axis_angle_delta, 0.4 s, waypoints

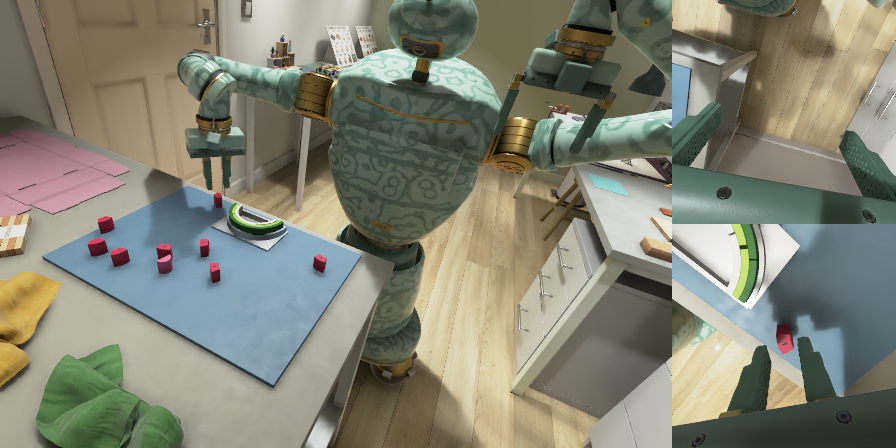R 399 -359 831, 0 0 -100, 75 -66 0, 26. L 344 226 1077, 0 0 -100, 0 100 0, 110. Base. Camera 977 78 1218, -81 -21 -55, -34 93 15

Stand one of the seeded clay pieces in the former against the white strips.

right position: 0.0 0.1 -2.7; rotation: -0.04 0.08 -1.00 0.5
left position: 0.0 0.0 0.0
base: 0.0 0.0 0.0
